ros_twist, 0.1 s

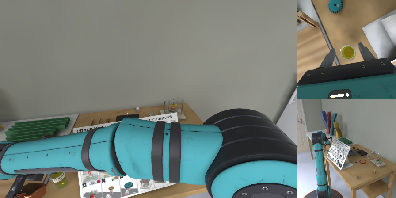R 256 651 894, 50 1 -87, 3 -100 0, 72. Base. Camera -66 252 1393, 88 6 -47, 7 -100 -1

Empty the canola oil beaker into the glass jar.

twist: {linear: {x: 0.002, y: -0.001, z: -0.084}, angular: {x: 0.00, y: 0.00, z: 0.00}}
gripper: {position: 0.072}
cmd_vel: {linear: {x: 0.000, y: 0.000}, angular: {z: 0.00}}
